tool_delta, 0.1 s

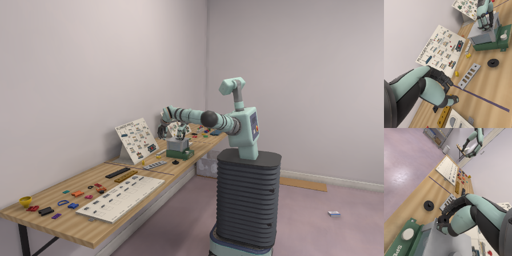R -75 523 1928, 0 100 0, -62 0 -79, 19, tips 13 21 104, 20 53 105, 5 54 106. L -183 436 1623, 0 100 0, 62 0 -78, 23, tips 12 -22 105, 20 -57 105, 6 -57 105. Base. Camera 687, 0 22 97, 100 -1 0

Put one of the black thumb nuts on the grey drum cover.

R500500503500500500485t500506499i499497500m500497498 L500500500500500500499t500500500m500500500
